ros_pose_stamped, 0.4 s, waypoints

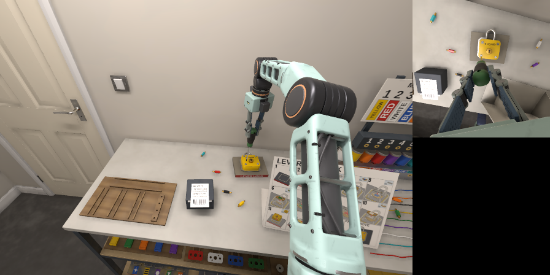R 678 27 271, 0 1 -100, 48 -88 -1, 31. Base. Camera 5 146 774, 77 10 -63, 13 -99 0
pose: {position: {x: 0.6785, y: 0.0269, z: 0.2710}, orientation: {x: -0.969, y: -0.248, z: 0.000, w: 0.003}}
gripper: {position: 0.0308}
base: {forward: 0.0000, left: 0.0000, turn_left: 0.000}

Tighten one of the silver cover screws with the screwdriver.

pose: {position: {x: 0.6781, y: 0.0272, z: 0.2659}, orientation: {x: -0.962, y: -0.274, z: 0.001, w: 0.003}}
gripper: {position: 0.0000}
base: {forward: 0.0000, left: 0.0002, turn_left: 0.000}
